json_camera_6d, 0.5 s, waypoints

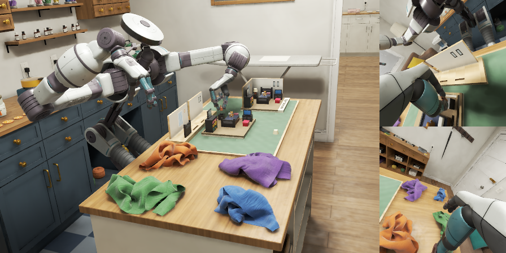R -185 -101 1407, 8 94 34, 68 20 -71, 119, tips 21 -14 152, 30 130 154, 6 130 155. L 164 -107 1951, 14 98 10, 97 -16 20, 1, tips 21 -43 153, 24 -73 155, 9 -56 79. Base. Camera 670, -7 -94 -34
{"right": {"position": [-0.185, -0.101, 1.407], "rotation": [0.730, -0.289, 0.619, 0.678, 0.198, -0.708], "gripper": 0.119, "thumb": [0.021, -0.014, 0.152], "index": [0.030, 0.130, 0.154], "middle": [0.006, 0.130, 0.155]}, "left": {"position": [0.164, -0.107, 1.951], "rotation": [-0.214, -0.070, 0.974, 0.966, -0.161, 0.200], "gripper": 0.001, "thumb": [0.021, -0.043, 0.153], "index": [0.024, -0.073, 0.155], "middle": [0.009, -0.056, 0.079]}, "base": [0.000, 0.000, 0.000]}

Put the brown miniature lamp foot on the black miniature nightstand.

{"right": {"position": [-0.185, -0.101, 1.407], "rotation": [0.730, -0.290, 0.619, 0.678, 0.198, -0.708], "gripper": 0.119, "thumb": [0.021, -0.014, 0.152], "index": [0.030, 0.130, 0.154], "middle": [0.006, 0.130, 0.155]}, "left": {"position": [0.163, -0.097, 1.940], "rotation": [-0.203, -0.060, 0.977, 0.969, -0.156, 0.191], "gripper": 0.000, "thumb": [0.022, -0.052, 0.150], "index": [0.025, -0.064, 0.152], "middle": [0.009, -0.056, 0.078]}, "base": [0.000, 0.000, 0.000]}
